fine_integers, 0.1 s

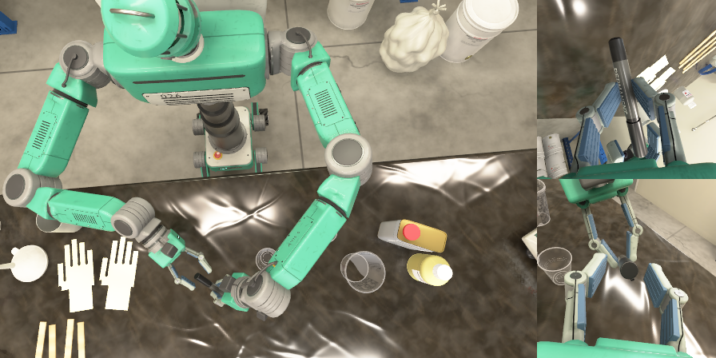R 608 -6 225, 70 61 -36, 66 -75 2, 44. L 649 35 186, 5 -60 -80, 83 -42 37, 15. Base. Camera 516 176 1042, -17 1 -98, 7 100 0
60756,-574,22508,-21626,-8362,-14917,4424,64879,3501,18574,22201,12049,-3356,1499,0,0,0

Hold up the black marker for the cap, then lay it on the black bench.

59524,-1693,23545,-21629,-8363,-14916,4427,64756,3607,18509,22322,11945,-3256,11,3,-5,5
